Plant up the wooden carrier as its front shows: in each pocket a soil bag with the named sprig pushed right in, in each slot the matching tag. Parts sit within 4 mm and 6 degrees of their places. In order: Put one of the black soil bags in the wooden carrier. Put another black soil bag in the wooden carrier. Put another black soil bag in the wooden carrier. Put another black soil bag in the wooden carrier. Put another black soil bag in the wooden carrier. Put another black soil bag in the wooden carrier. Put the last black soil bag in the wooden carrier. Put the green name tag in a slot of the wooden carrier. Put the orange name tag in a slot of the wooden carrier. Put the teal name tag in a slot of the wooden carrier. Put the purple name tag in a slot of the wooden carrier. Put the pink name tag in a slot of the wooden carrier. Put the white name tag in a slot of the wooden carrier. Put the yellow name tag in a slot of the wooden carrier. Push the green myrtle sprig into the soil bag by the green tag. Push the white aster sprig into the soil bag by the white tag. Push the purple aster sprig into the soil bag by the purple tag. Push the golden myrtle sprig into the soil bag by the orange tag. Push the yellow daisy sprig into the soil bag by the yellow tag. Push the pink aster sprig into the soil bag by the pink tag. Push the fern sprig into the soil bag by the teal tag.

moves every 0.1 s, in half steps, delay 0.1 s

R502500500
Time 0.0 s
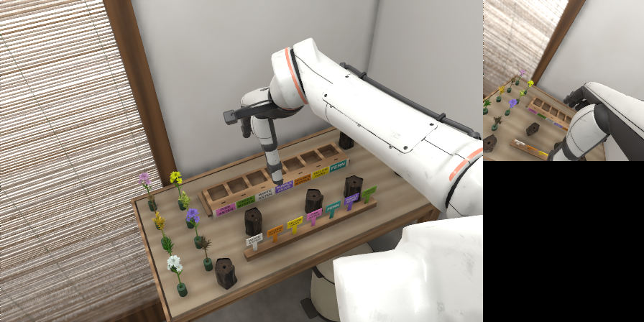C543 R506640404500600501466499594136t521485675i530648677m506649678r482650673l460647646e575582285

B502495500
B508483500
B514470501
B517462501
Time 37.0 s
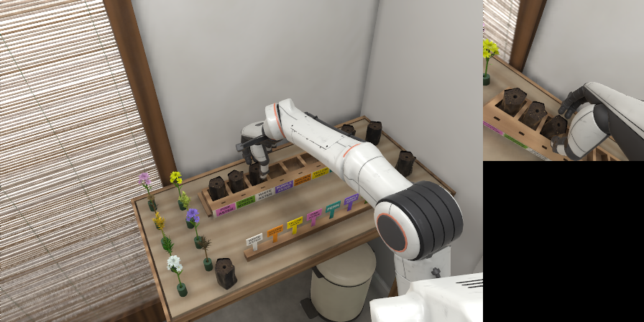C543 R502705462500600500459500591055t521529677i534604678m509605678r486558592l469556583e565624342

R585490548m500505500l501499501
R593494551i500504500
R593498551
R593498549
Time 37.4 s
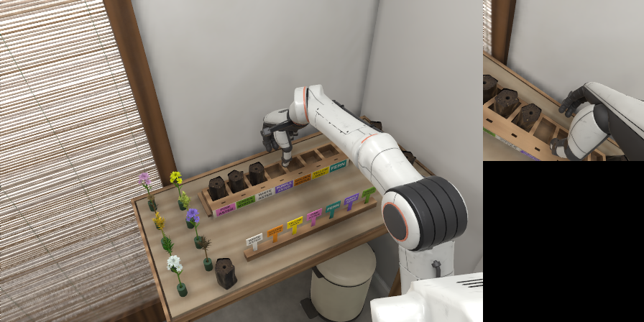C543 R521703472500600499459500591064t521524677i534609678m509610678r486557594l470555585e569625346

R593498549
R591496551
R591500551
R593500551
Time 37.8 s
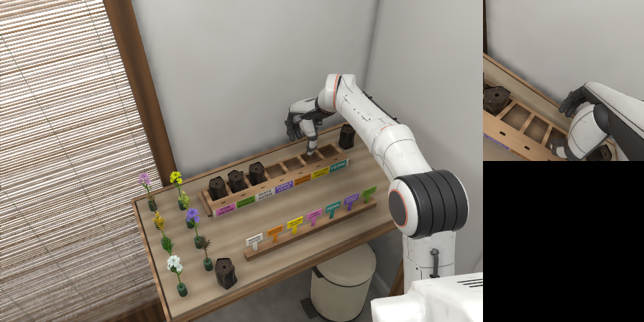C543 R540703483500600499459501591065t521524677i534609678m509610678r486557594l470555585e573628353

R593498551502500500500
R591496551
R589498548
R587498546
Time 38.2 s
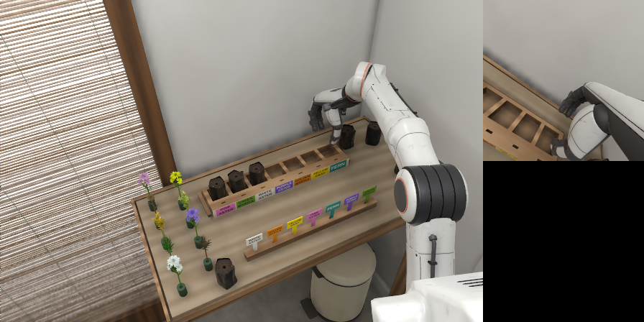C543 R560703495500600500459500591065t521524677i534609678m509610678r486557594l470555585e579633362

R578498543
R564498536
R547500526
R532498516
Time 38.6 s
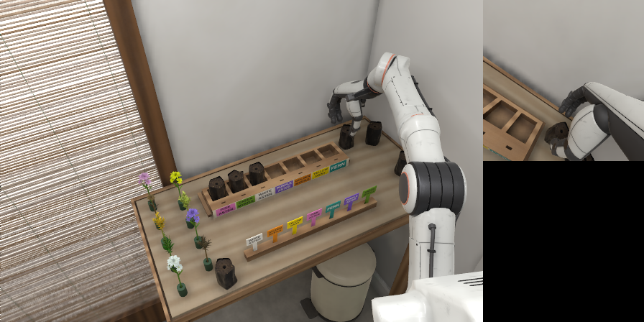C543 R576703503500600500459500591065t521524677i534609678m509610678r486557594l470555585e585641371

hold
R502498500
hold
hold
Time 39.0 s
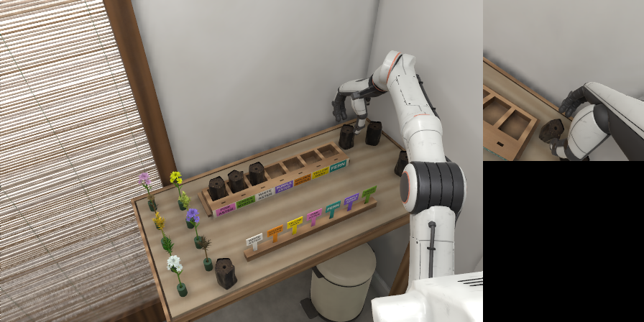C543 R579704505500600500459500591065t521524677i534609678m509610678r486557594l470555585e587643374

hold
hold
R498496498
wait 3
R500510496
R501526494
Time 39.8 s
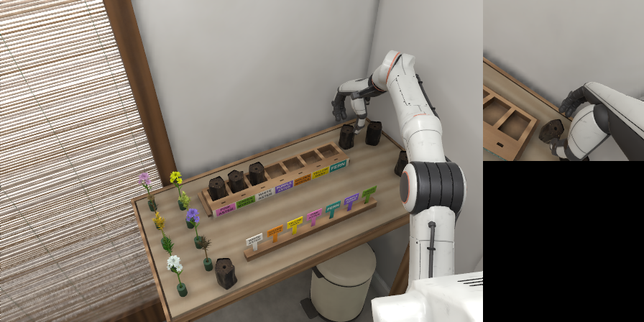C543 R579703505500600500459500591065t521524677i534609678m509610678r486557594l470555585e586643374

R501536494
R501534494t500503500i500498500m500497500
R500528496t500504500i500499500m500498499
R500522498t501507499i500497500m500497499r500501497l500501498
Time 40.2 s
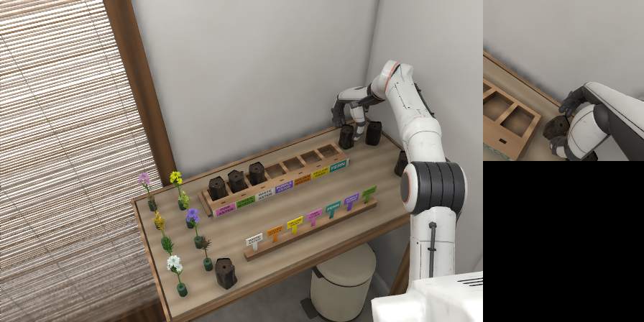C543 R579711504500600500459500591062t521525677i534608678m509608678r486557594l470555585e586643373

R500512498t500501500i500499500m500499500r500501500l500501500
Rt500503500i500498500m500498500r500500499l500500499
Rt500497500i500499500m500499500r500500501l500499501
Rt500501500i500498500m500498500r500500501
Rt500503500i500496500m500496500
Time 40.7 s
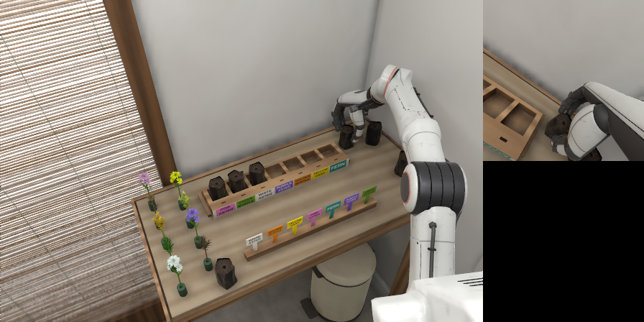C543 R579713504500600500459500591056t522529676i534606678m509606678r486557593l470555584e586643373

Ri500496500m500496500
Rt500503500i500496500m500496500
Rt500503500i500496500m500496500
Ri500496500m500496500
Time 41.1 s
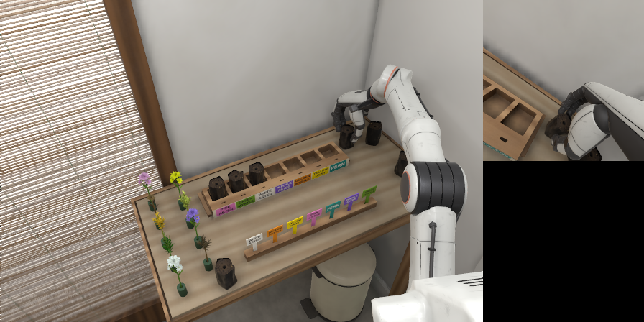C543 R579713504500600500459500591049t522532676i534602678m509601678r486557594l469555584e586643373

Rt500503500i500496500m500496500
Rt500499500i500495500m500501500
Rt500502500i500499500m500499500
Rt500507499i500499499m500498499r500500497l501501498
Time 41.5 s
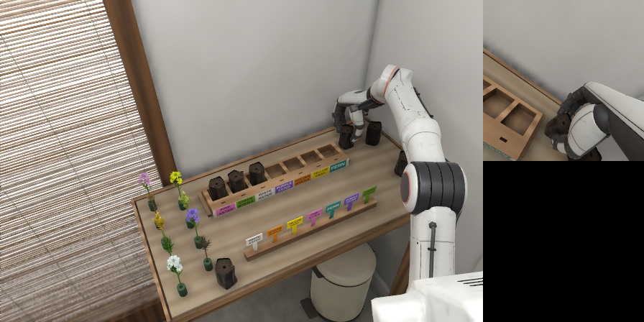C543 R579713504500600500459500591044t522532677i534597678m509598678r486557594l469555584e586643373

Rt501511498i499498499m500496499r500500496l501501496
Ri499497499r500500496
Ri499495499m500495498r500500496l501501496
Rr500500496l501501496
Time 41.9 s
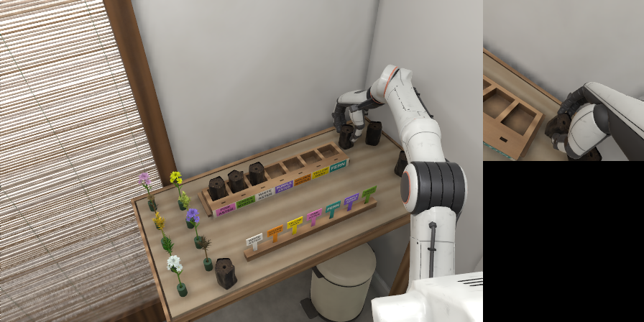C543 R579713504500600500459500591042t522535676i534598678m509598678r486557590l470556581e586643373

Rm500495499r500501496
Rr500501496l500501497
hold
R500494498r499501496l500501497
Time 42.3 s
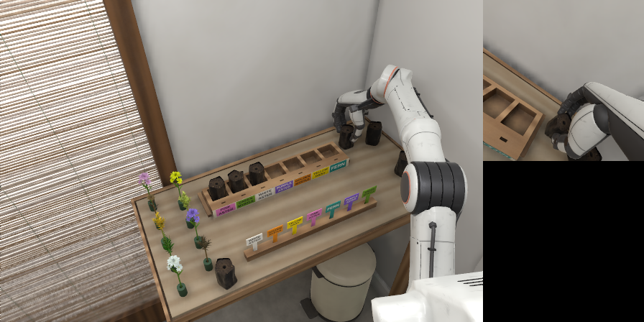C543 R579713504500600500459500591042t522535676i533598678m509598678r486558585l470557577e586643373

R498474498
R495452493r500501497l500501498
R476438483
R453438471r500502498l500501499
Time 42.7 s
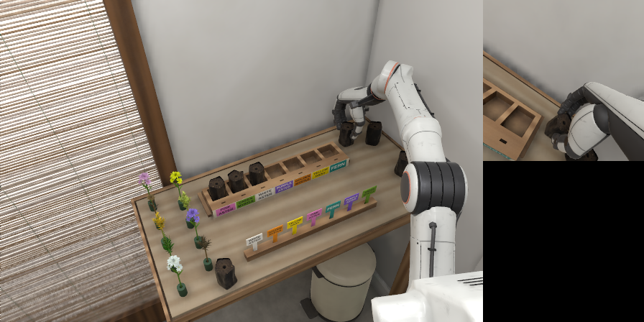C543 R579709504500600500459500591042t522535676i533598678m509598678r486559581l469559573e586642373

R428456458
R417480448
R410494445
R410494445
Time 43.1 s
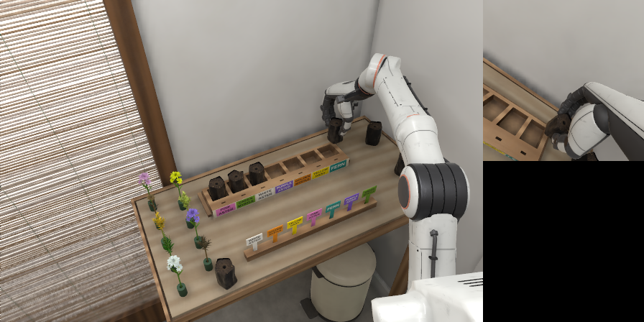C543 R565700496500600500459500591042t522535676i533598678m509598678r486560579l469560572e581635364

R412494446
R412494446
R412494446
R414494446
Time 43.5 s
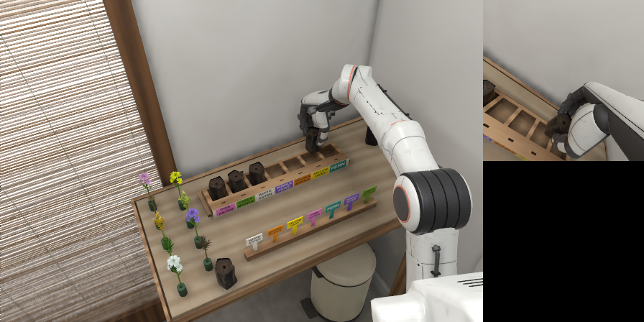C543 R545699485500600501459500591042t522535676i533598678m509598678r486560579l469560572e575628353

R414494446
R413496448
R423498453
R436502461
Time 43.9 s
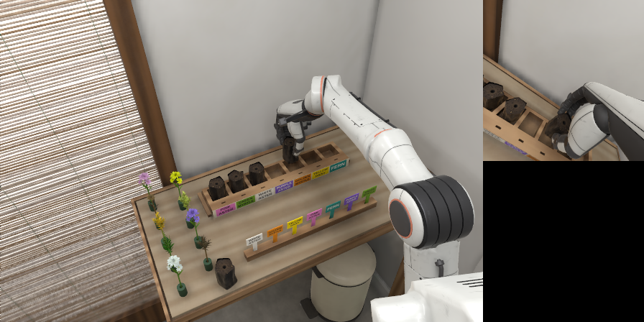C543 R526699474500600501459500591042t522535676i533598678m509598678r486560579l469560572e571625345

R457510473
R476518483
R493514493
hold
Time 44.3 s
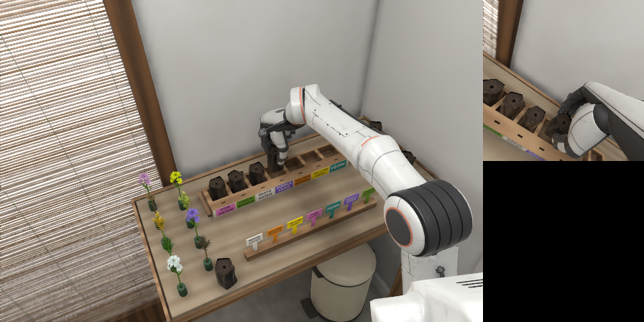C543 R515701468500600500459500591042t522535676i533598678m509598678r486560579l469560572e569624343

hold
hold
hold
R504498498
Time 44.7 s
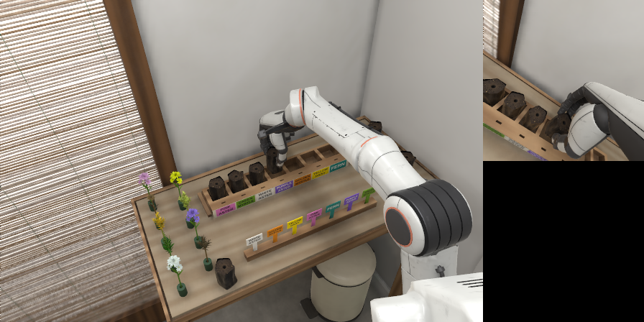C543 R515702468500600500459500591042t522535676i533598678m509598678r486560579l469560572e569624343

hold
hold
hold
R502502496
R500510496
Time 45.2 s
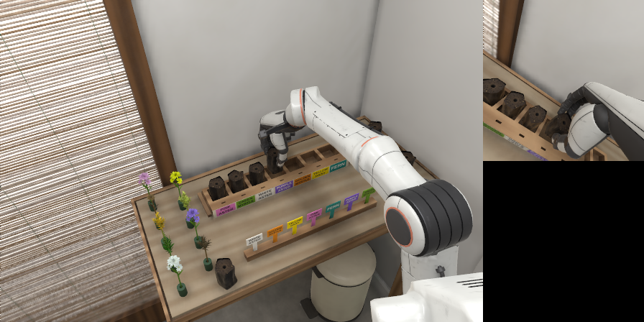C543 R515702468500600500459500591042t522535676i533598678m509598678r486560579l469560572e569624343

R500522496
R500532498t499509498r499501500
R502534498
R502530498
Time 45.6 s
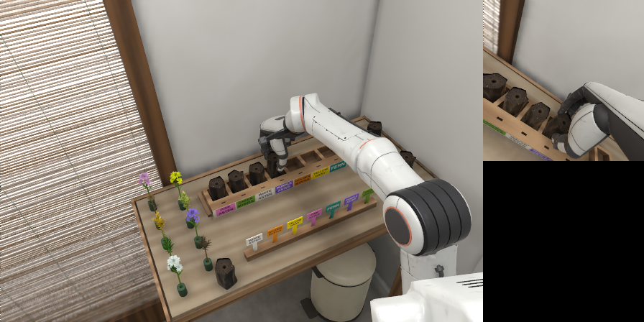C543 R515708467500600500459500591042t521535676i533598678m509598678r486561579l469560572e569624343

R502518498
R502508498
hold
hold
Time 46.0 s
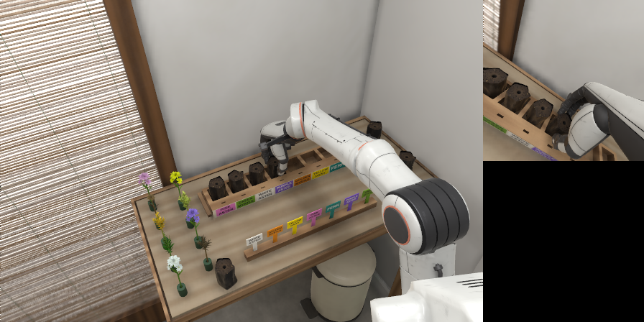C543 R515711467500600500459500591042t521535676i533598678m509598678r485561580l469560572e568625344

Rt502509499
hold
Rt501507499i500497500m500496499
Rt500502500i500499500m500499500
Rt499500500i500501500m500501500
Rt499499500i500501500m500501500
Rt500498500i500502500m500502500
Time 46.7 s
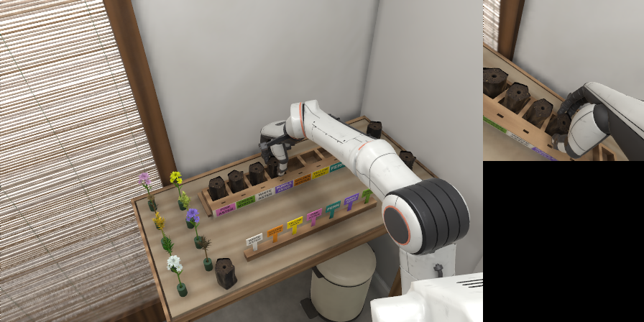C543 R515711467500600500459500591044t521534677i534598678m509598678r485561580l469560572e568625344

Rt500497500i500503500m500503500
Rt500496500i500504500m500504500
Rm500504500r500499502l500499502
Ri500502500r500499505l501497507
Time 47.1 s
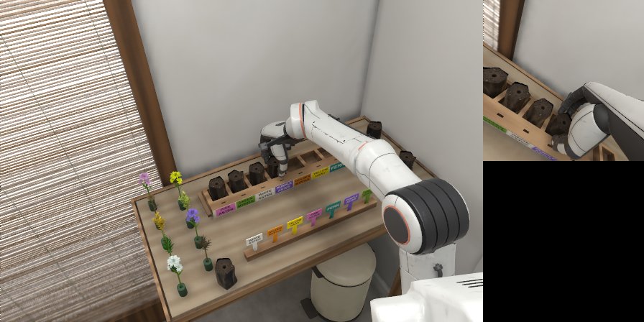C543 R516712467500600500459500591050t521530677i534602678m509602678r485561580l469560572e568625344

Rr500498505l501498504
R500494500i500501500r500498509l501498506
R500476498l501499506
R506454501r500499507l501499506
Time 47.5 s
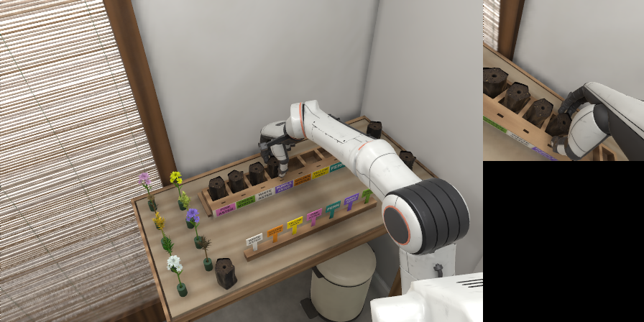C543 R515711467500600500459500591054t521529677i534604678m509604678r486558587l469557579e568625344

R527444511r500500503l501500503
R552450522500500498500t501497500i500502500m500502500r500500502
R575470533500500496500t501495500i500505500m500505500
R586488540502500496500
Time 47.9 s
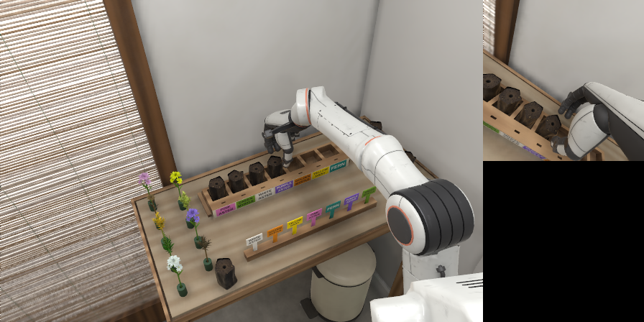C543 R521701470500600501459500591056t521528677i534605678m509605678r486558593l470556584e570624343

R594498543502500496500t500497500
R594498543503500494500
R592496541503500494500
R590498540503500494500
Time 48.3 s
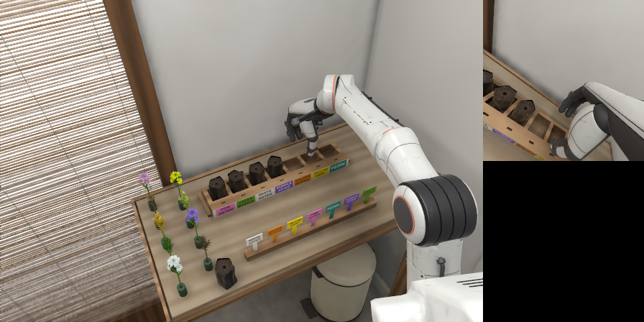C543 R540700479504600502459500591065t521524677i534609678m509609678r486557594l470556584e574626348

R592498543503500494500
R592500543503500492500
R592498541505500493500
R590498540505500494500
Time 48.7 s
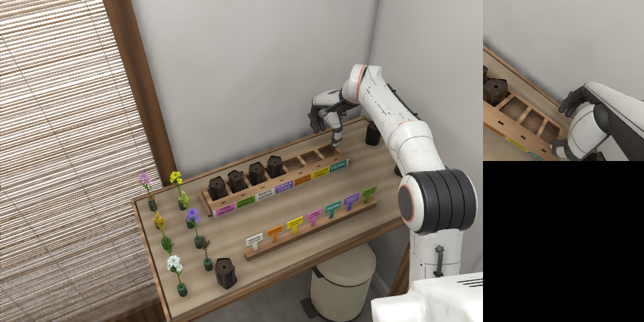C543 R560700488508600503458501591065t521523677i534609678m509609678r486557594l470556584e578629355

R590498540503502494500
R590498542503502494500
R590498542505500494500
R588500540505500494500
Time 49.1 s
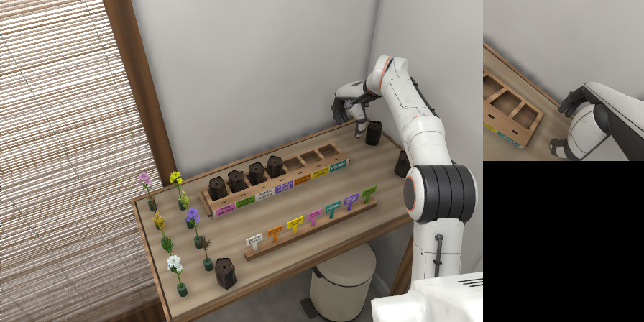C543 R581700498512599505459500591065t521523677i534609678m509609678r486557594l470556584e584634363

R579502535503500494500
R567504530
R548510522502500496500
R529516513
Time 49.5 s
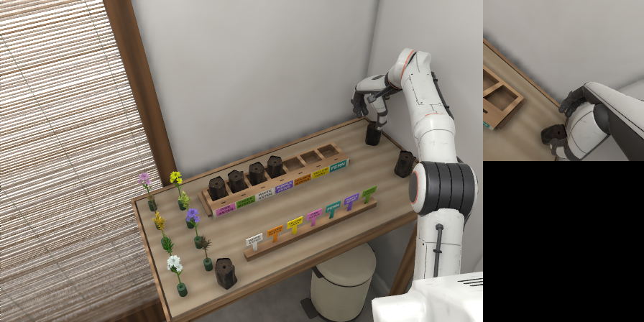C543 R598701506515599506459501591065t521523677i534609678m509609678r486557594l470556584e590642372

R512510503
hold
R498496498
hold
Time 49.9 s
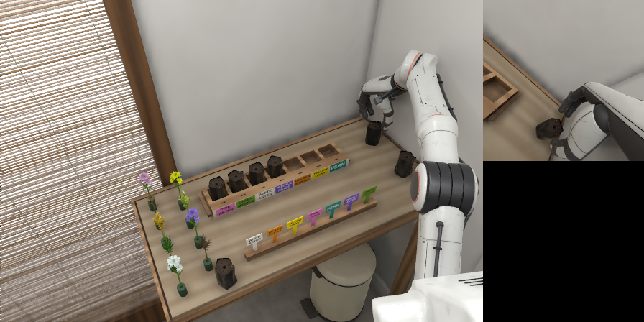C543 R602703508516598507459500591065t521523677i534609678m509609678r486557594l470556584e591643373

R498500498
R498512496
R498526496
R498536496500502500500
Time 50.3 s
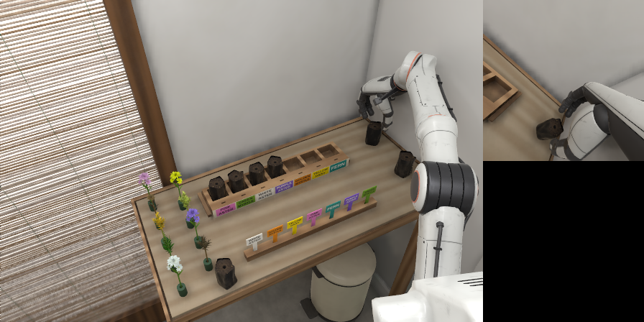C543 R602704508516598507459500591065t521523677i534609678m509609678r486557594l470556584e591643373

R498536498t500503500i500497500m500497500
R498528498t500505500i500498500m500498500r500500499
R500520496t500503500i500498500m500498500r500499500
R500510496t500503500i500498500m500498500
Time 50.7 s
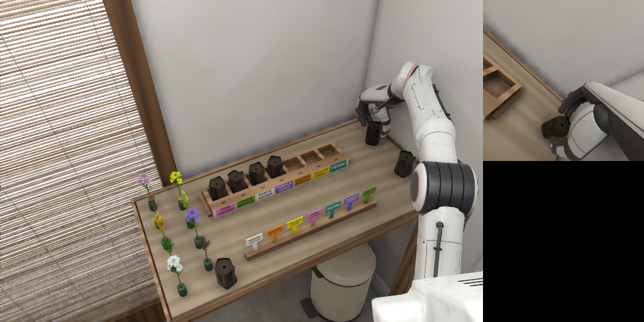C543 R602712507516598507459500591060t522526677i534607678m509607678r486557594l470556584e591643373

Rt500499500i500499500m500499500r500500501
Rt500499500
Rt500502500i500497500m500497500
Rt500505500i500495500m500495500
Ri500495500m500495500
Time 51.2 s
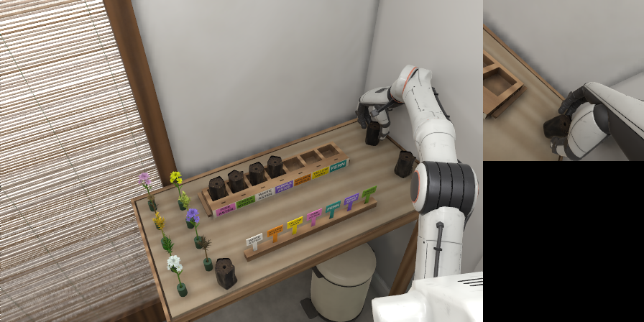C543 R602714507516598507459500591057t522527677i534605678m509605678r486557594l470556584e591643373

Rt500504500i500495500m500495500
Rt500504500i500495500m500495500
Rt500504500i500495500m500495500
Rt500499500i500499500m500495500
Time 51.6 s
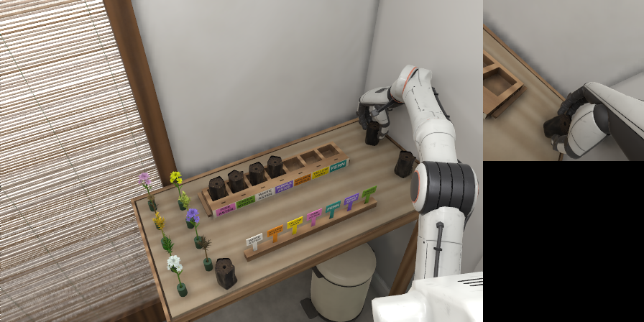C543 R602714507516598507459500591045t522532677i534599678m509598678r486557594l470556584e591643373

Rt500502500i500499500m500499500
Rt500507499i499497499m500499499r500500498l500500499
Rt501512498i499495499m500498499r500500496l500500496
Rt501512498m500496499r500500496l501501496
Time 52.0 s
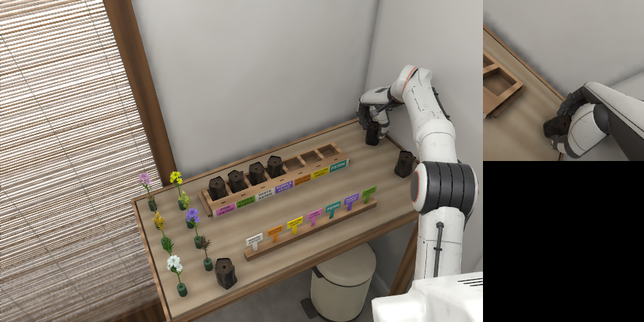C543 R602714507516598507459500591043t521532677i534598678m509596678r486557594l470556584e591643373

Ri499493499m500495498r500500496l501501496
Rr500500496l501501497
Rr500501496l501501497
Rr500501496l500501497
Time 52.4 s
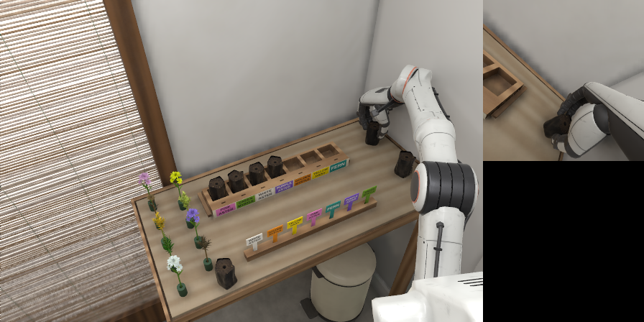C543 R602714507516598507459500591042t521534677i534597678m509596678r486557588l470557579e591643373

hold
Rr500501496l500501497
R498498498
Rr499501497l500501497
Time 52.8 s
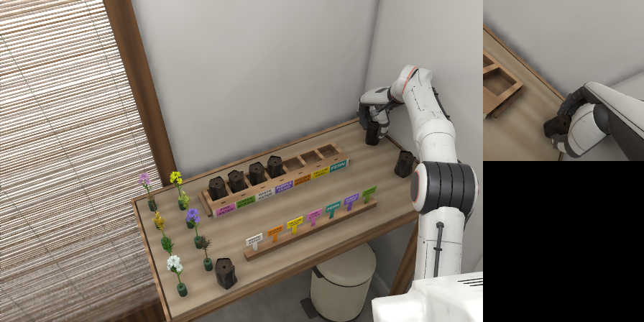C543 R602714507516598507459500591042t521534677i534597678m509596678r486558584l469558575e591643373

hold
R498498498r499502498
hold
hold
R496474498t500508498i500495499m500497499r500501499
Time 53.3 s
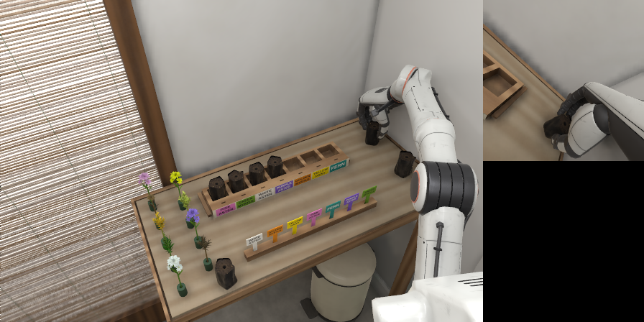C543 R602714507516598507459500591042t521534677i534597678m509596678r485560580l469559573e591643373

R489450493
R464440482t501509498r500501500
R437452469r500501500
R414468458t501511498m500496499
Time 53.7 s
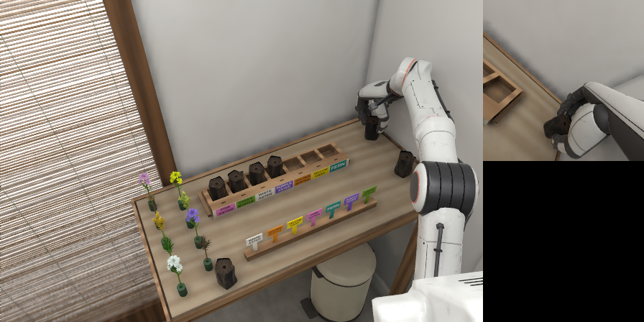C543 R598706506516598507459500591042t521533677i534597678m509596678r486561580l469559572e589641371

R405482453i499494498m500495499
R401490452
R403492453
R405492453i499494499
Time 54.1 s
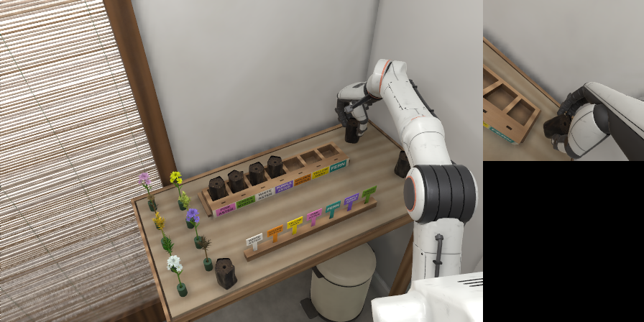C543 R578702497516598507460500591042t521533677i534597678m509596678r486561580l469559572e582632360

R405492453
R403492453
R403490453
R405490453
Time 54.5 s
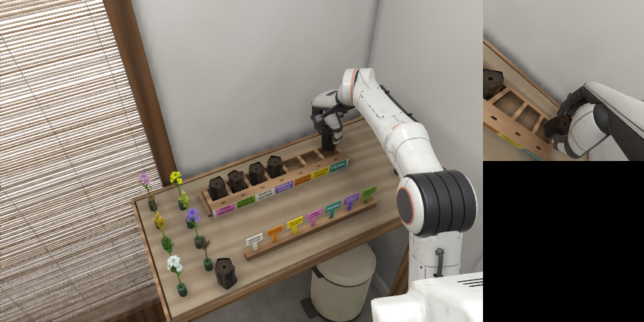C543 R557700487516598507460500591042t521533677i534597678m509596678r486561580l469559572e576627351

R407492453
R414496458
R428500464
R451508474
